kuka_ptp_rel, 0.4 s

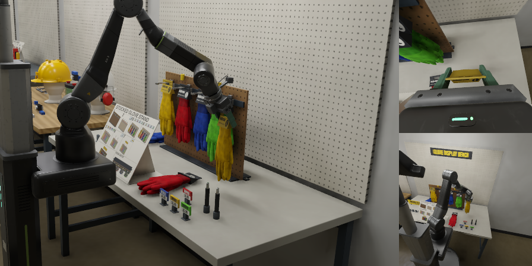R joints 24 33 87 25 32 -42, 586 -243 309, 55 0 -84, 0 -100 0, 66. Torso joints 535. Base. Camera -531 -1601 718, 57 78 -25, 81 -58 4

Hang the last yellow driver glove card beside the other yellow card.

PTP_REL {A1 -0.15, A2 -0.04, A3 0.06, A4 -0.29, A5 -0.07, A6 0.34}
GRIP(63.0)
SET_base({forward -0.1, left 63.1, turn_left -0.04})
